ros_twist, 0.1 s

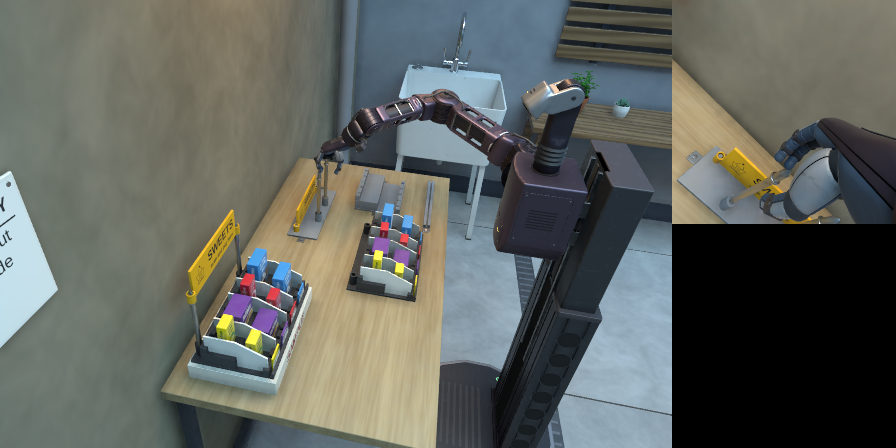R 620 -172 221, 9 -3 -100, 99 5 8, 34, tips 13 16 105, 20 63 106, 5 63 105, -8 33 55, -18 33 50. Base. Camera 343 1122 965, 15 -80 -58, -98 -21 4

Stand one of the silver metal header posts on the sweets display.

twist: {linear: {x: 0.076, y: -0.050, z: -0.019}, angular: {x: -0.06, y: 0.03, z: -0.10}}
gripper: {position: 0.033}
thumb: {thumb_x: 0.000, thumb_y: 0.027, thumb_z: -0.010}
index: {index_x: 0.000, index_y: 0.000, index_z: 0.000}
middle: {middle_x: 0.000, middle_y: -0.013, middle_z: -0.005}
ring: {ring_x: 0.000, ring_y: 0.000, ring_z: 0.000}
little: {little_x: 0.000, little_y: 0.000, little_z: 0.000}
cmd_vel: {linear: {x: 0.000, y: 0.000}, angular: {z: 0.00}}
